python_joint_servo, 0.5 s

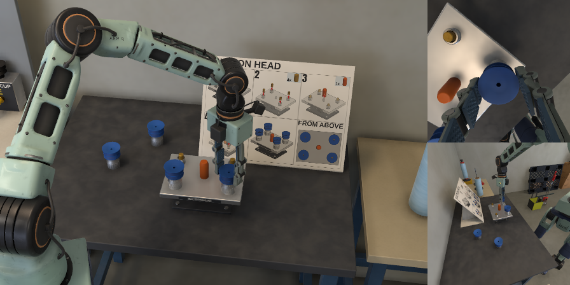R joints 25 52 -54 93 46 61 146, 291 -468 963, -1 0 -100, -86 -52 1, 50. Torso joints 411. Base. Camera -705 -160 1930, 74 -20 -64, -26 -97 0
arm.servo_j([0.435, 0.903, -0.948, 1.618, 0.808, 1.062, 2.549])
arm.gripper.move(0.050)
torso.move(0.411)
base.move(0.000, 0.000, 0.000)

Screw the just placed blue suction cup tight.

arm.servo_j([0.430, 0.900, -0.945, 1.615, 0.794, 1.058, 2.520])
arm.gripper.move(0.061)
